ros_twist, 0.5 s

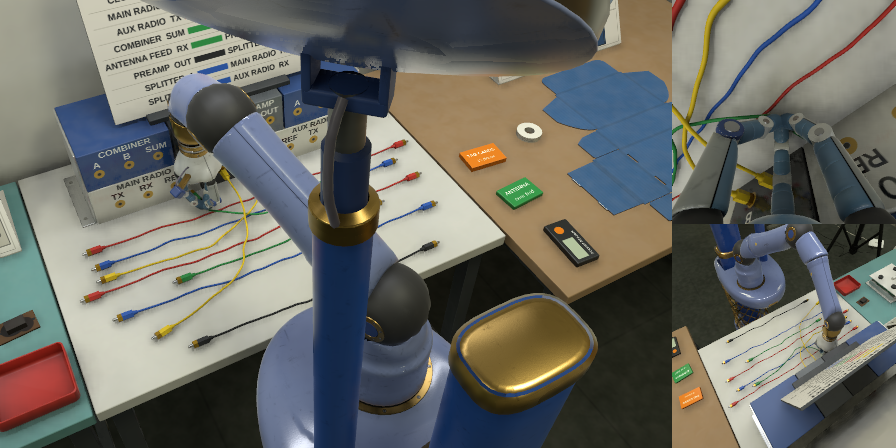R 608 86 16, 3 0 -100, 97 25 3, 0, tips 0 -11 144, 5 -1 147, -6 -1 147. Base. Camera -390 350 1024, 59 -34 -73, -49 -87 2

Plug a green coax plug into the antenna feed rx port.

twist: {linear: {x: -0.043, y: -0.010, z: 0.003}, angular: {x: 0.00, y: 0.00, z: 0.00}}
gripper: {position: 0.000}
thumb: {thumb_x: 0.000, thumb_y: -0.019, thumb_z: 0.012}
index: {index_x: 0.030, index_y: 0.019, index_z: 0.024}
middle: {middle_x: -0.028, middle_y: 0.016, middle_z: 0.023}
cmd_vel: {linear: {x: 0.000, y: 0.000}, angular: {z: 0.000}}
